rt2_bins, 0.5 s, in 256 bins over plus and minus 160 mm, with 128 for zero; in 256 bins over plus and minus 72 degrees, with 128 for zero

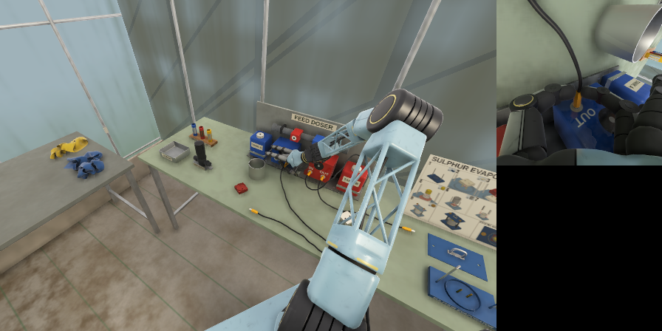R 776 -371 908, 62 24 -75, 59 49 65, 7, tips 0 -18 159, 30 125 157, 0 12 161, -30 124 157. Base. Head -23 41. Camera 18 170 1704, 70 -30 -65, -39 -92 0

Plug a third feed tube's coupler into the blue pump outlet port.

0 131 125 130 128 128 128 255 128 148 115 128 119 134 128 103 105 128 120 135 128 128 128 128 128
